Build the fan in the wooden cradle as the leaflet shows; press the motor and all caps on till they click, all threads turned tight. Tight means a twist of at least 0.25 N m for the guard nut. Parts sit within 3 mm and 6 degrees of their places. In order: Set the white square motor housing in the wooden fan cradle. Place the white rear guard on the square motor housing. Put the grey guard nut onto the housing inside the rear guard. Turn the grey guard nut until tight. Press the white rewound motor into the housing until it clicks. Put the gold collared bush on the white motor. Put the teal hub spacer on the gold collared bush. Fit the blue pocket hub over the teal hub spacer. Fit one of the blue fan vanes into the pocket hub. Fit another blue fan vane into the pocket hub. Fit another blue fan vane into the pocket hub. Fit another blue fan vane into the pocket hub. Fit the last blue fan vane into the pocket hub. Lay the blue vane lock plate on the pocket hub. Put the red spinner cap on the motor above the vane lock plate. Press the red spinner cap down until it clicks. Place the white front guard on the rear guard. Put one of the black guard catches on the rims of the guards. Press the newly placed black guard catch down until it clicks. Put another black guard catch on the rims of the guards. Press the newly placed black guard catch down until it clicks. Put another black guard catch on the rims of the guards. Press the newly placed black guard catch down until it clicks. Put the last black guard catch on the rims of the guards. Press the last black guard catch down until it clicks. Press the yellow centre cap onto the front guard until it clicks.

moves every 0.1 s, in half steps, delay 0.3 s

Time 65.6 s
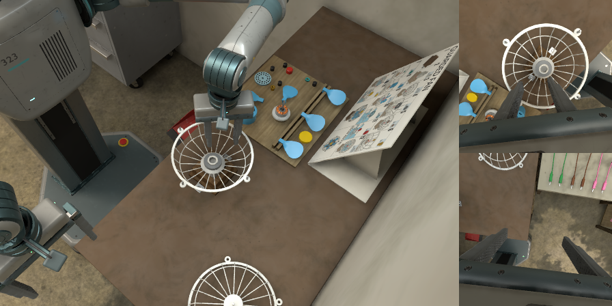C560 R426681294500600500438500422128e350634262 L504702380499600499403499476056e526643465

L601512601502402499500
L599520602502404499500e480514596
L601522601502404499500e478510588
L598524598501406498500
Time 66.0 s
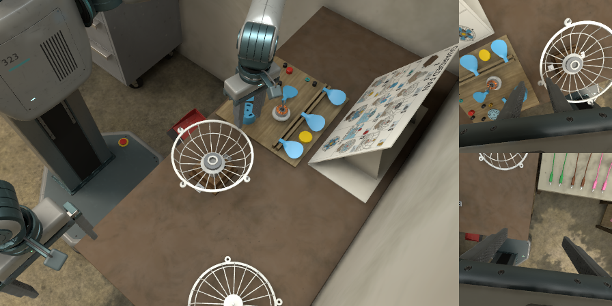C560 R426681294500600500438500422128e350634262 L520700396499600500429499430048e524644483

L591524594501412498500
L572518575501428498500
L552512555499448498500
L530506531499470498500
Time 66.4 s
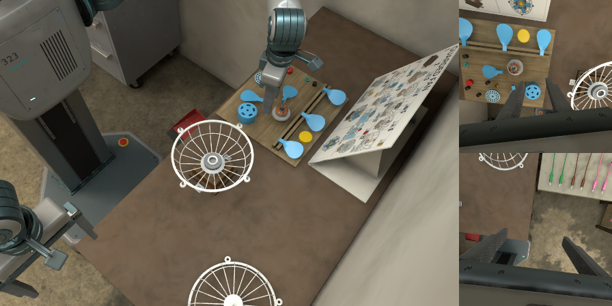C560 R426681294500600500438500422128e350634262 L534704410499600500468500405048e522646494

hold
hold
hold
L498498501
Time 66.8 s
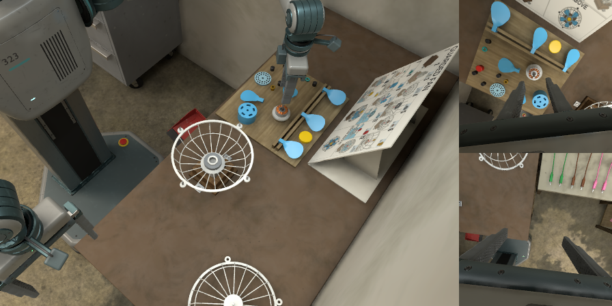C560 R426681294500600500438500422128e350634262 L544706420499600500501500400048e519647501

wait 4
L498498499
hold
hold
L496512499
L496532499
L496568501
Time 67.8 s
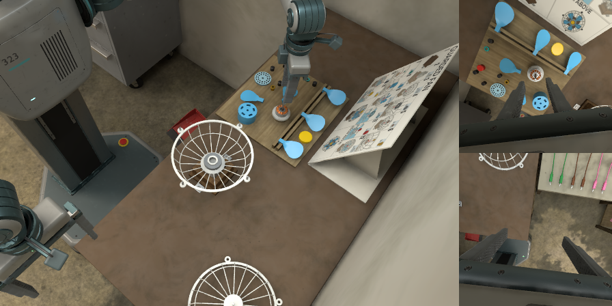C560 R426681294500600500438500422128e350634262 L545707421500600500503500400048e519648501

L498596501
L498606501e503534491
L498600501e502532493
L498574501500500500500e502522493
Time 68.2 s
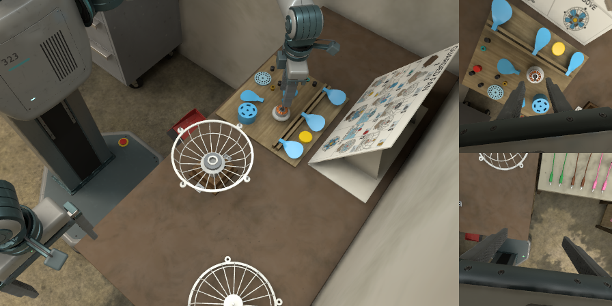C560 R426681294500600500438500422128e350634262 L545715420500600500503500400048e519651502

L496548501
hold
L498508501
hold
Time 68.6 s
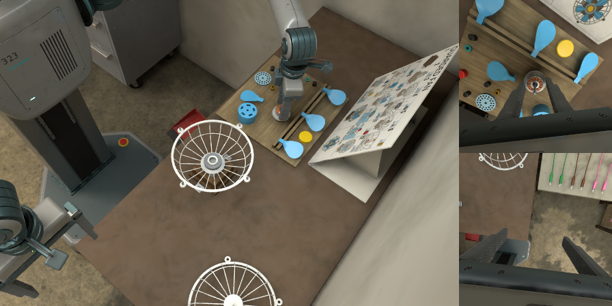C560 R426681294500600500438500422128e350634262 L545728420500600500503500400048e519654501

hold
L499500502500500500460
L499500502500500500460
L498500501500500500462
hold
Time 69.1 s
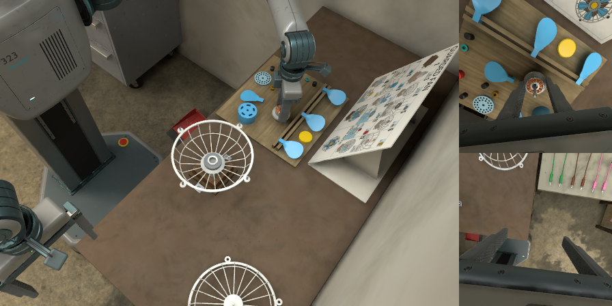C560 R426681294500600500438500422128e350634262 L545730420500600500503500400047e519655501

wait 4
L498490501
L498478501
L496454499
L489432493
L467414472
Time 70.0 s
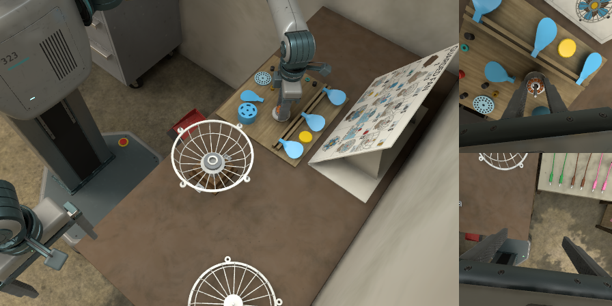C560 R426681294500600500438500422128e350634262 L545730420500600500503500400038e519655501

L440406451
L422400434502498499500e519458444
L411402424
L406402422
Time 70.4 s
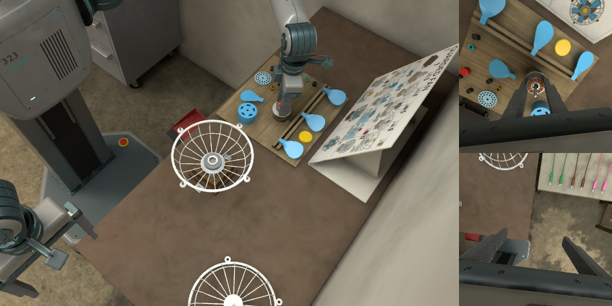C560 R426681294500600500438500422128e350634262 L542720418500600500503500400038e520652500

L403406420501498502500
L398422416499496502500
L392444411
L387470406500496500500e516474387
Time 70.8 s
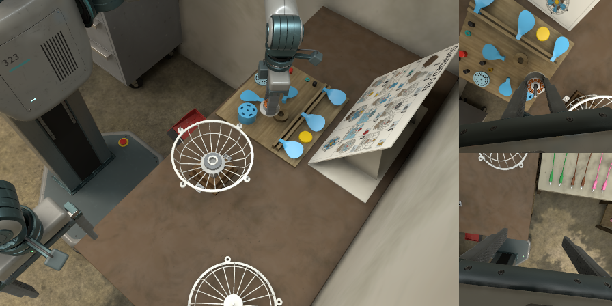C560 R426681294500600500438500422128e350634262 L529705406500600501504501400038e523644489

L384490403e513476381
L381504402500498500500
L383518401498498501500
L392536411498496501500
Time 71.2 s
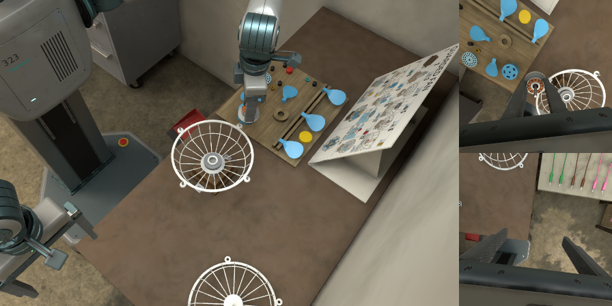C560 R426681294500600500438500422128e350634262 L514697394500600500506500400038e525641477

L406554422
L432554445
L456544465
L476528484
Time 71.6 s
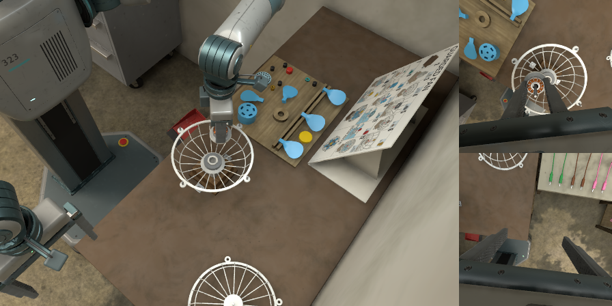C560 R426681294500600500438500422128e350634262 L496699378500600501507501400038e526639457

L488516493
hold
hold
hold
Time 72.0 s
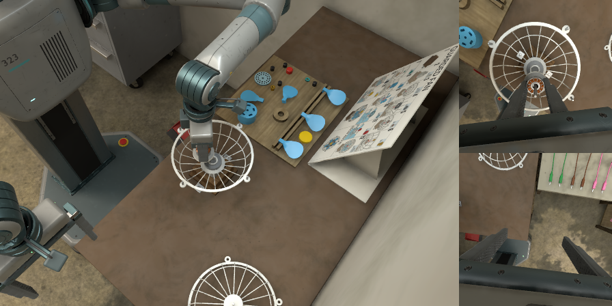C560 R426681294500600500438500422128e350634262 L488707371500600500508500400038e525643447

hold
L499498502
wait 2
L499498504
hold
L499498504
hold
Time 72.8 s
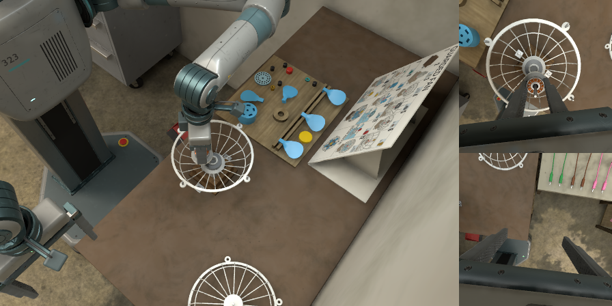C560 R426681294500600500438500422128e350634262 L487708370500600500508500400038e525644446

hold
L514500504
L528504504
L539512505
L537520506
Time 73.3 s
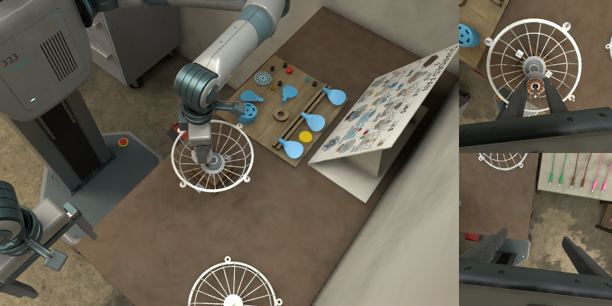C560 R426681294500600500438500422128e350634262 L487708371500600500508500400038e525644446

L526522505
L513522502
L504522501e500508500
L501522502
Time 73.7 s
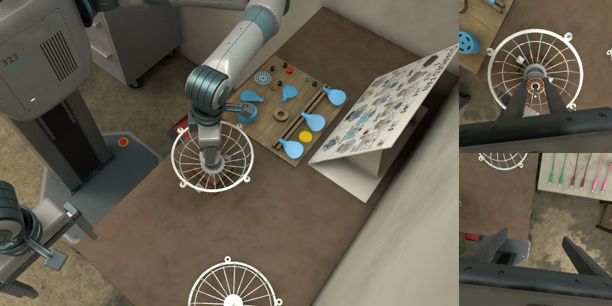C560 R426681294500600500438500422128e350634262 L493711371500600500508500400038e526646449

L499524502
L499526502
L499528502
L499532502
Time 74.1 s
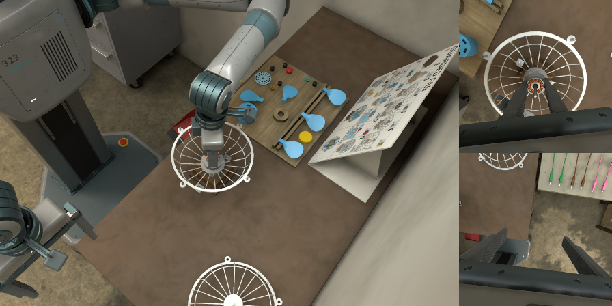C560 R426681294500600500438500422128e350634262 L494714371500600500508500400038e526647450

L499534502
hold
hold
hold
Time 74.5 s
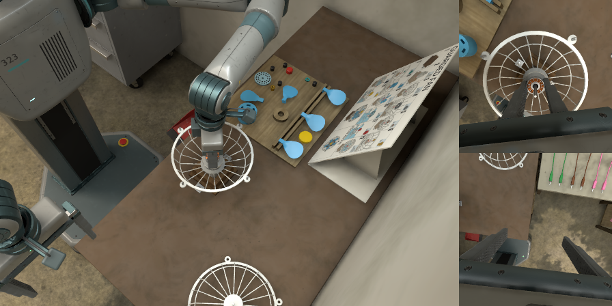C560 R425681294500600500438500422128e350634262 L494715371501600500508499400038e526648450

L499524502
L499516504
L499506504
L499500504501500502510
L499500502500500500508
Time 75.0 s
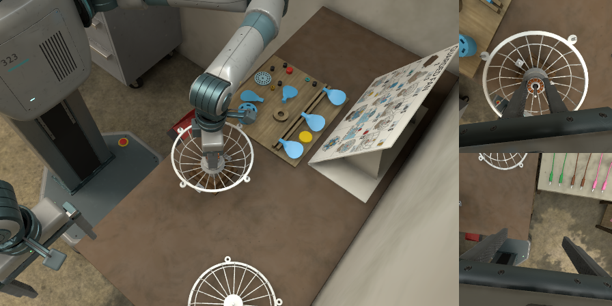C560 R425681294500600500438500422128e350634262 L494715371500600500508500400038e526648449

hold
L499500502500500500500
L499496502
L499486502
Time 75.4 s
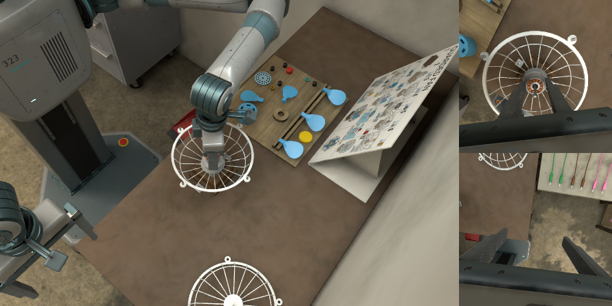C560 R426681294500600500438500422128e350634262 L494715371500600500508500400046e526648450

L499468502
L499434504
L503408510
L516400533500498500500
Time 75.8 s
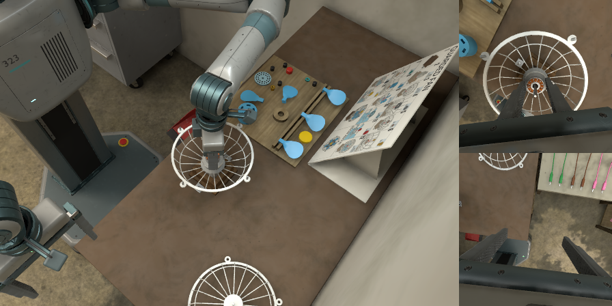C560 R426681294500600500438500422128e350634262 L494715371499600500508500400046e526648450

L535412561
L553444593500496500500e501478602
L565478614500494500480e499498623
L572504625500494500500e494510642
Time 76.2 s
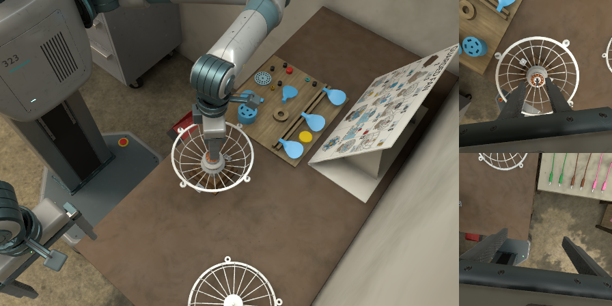C560 R426681294500600500438500422128e350634262 L496700374500600500509500400046e526640454

L574518628500494500500
L573528626500494500500
L572536625502494499500
L572544623
